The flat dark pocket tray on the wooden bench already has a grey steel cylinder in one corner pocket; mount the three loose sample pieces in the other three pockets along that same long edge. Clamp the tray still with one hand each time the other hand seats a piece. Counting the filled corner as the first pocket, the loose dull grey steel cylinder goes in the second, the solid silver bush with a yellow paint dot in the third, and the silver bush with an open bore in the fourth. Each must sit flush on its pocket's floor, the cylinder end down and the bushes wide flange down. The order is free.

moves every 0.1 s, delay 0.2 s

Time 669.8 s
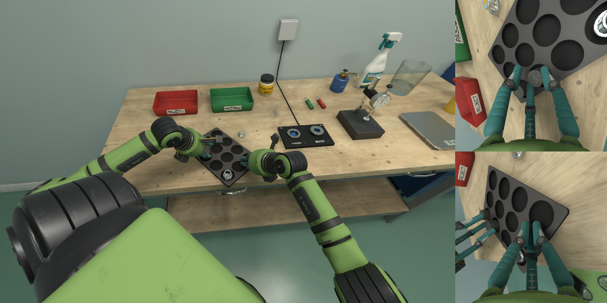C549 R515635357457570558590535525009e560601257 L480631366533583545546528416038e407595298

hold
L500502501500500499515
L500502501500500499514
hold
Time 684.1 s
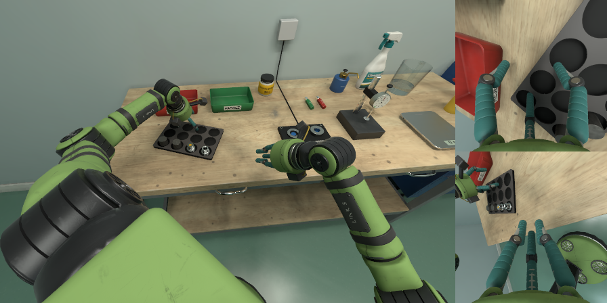C549 R526610342458571557591535523019e575599252 L459634409511591541571521433081e418582325

L500496500
L500488500
L498478498
L497468493
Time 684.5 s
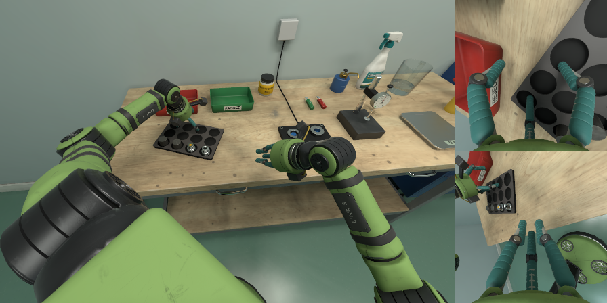C549 R526610342458571557591535523019e575599252 L459635409511591541571521433093e419582325

L495461485
L492458475e472470489
L492458467e471473484
L492463465e476487481
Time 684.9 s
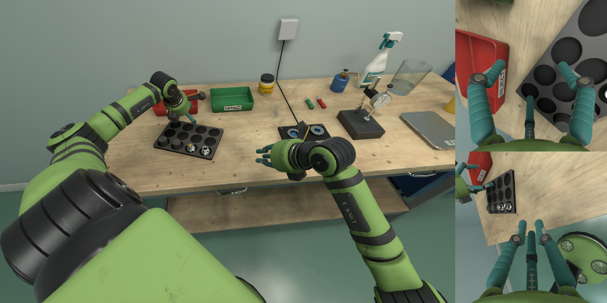C549 R526610342458571557591535523019e575599251 L458626408511591541571521433093e415577324

L493469467e483500481
L493476473e489507484
L493483481
L495491488
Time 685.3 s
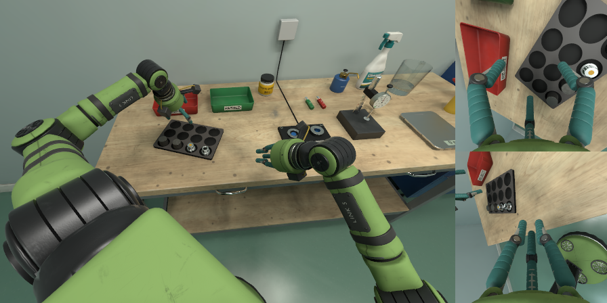C549 R526610342458571557591535523019e575599252 L455614398512590541571521433093e407572319

L497496494
hold
hold
hold
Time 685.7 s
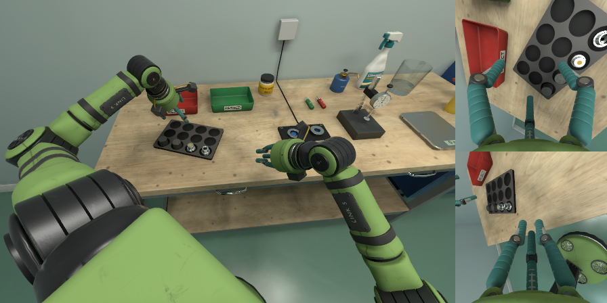C549 R526610342458571557591535523019e575599252 L454610393512590541571521433093e405574316

hold
hold
hold
hold
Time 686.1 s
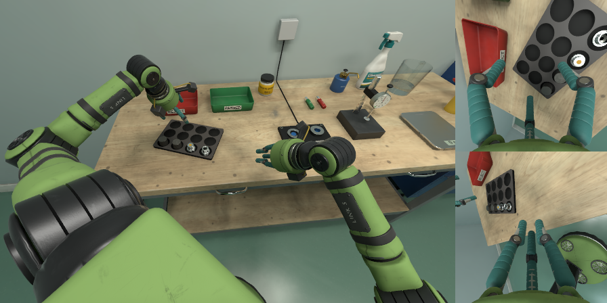C549 R526610342458571557591535523019e575599252 L454610393512591541571521433093e405574316

hold
hold
hold
hold
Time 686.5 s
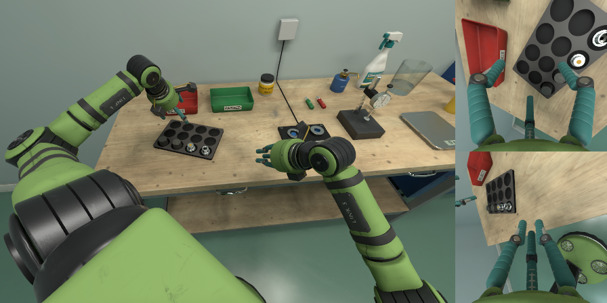C549 R526610342458571557591535523019e575599252 L454610393511591541571521433093e405574316

done
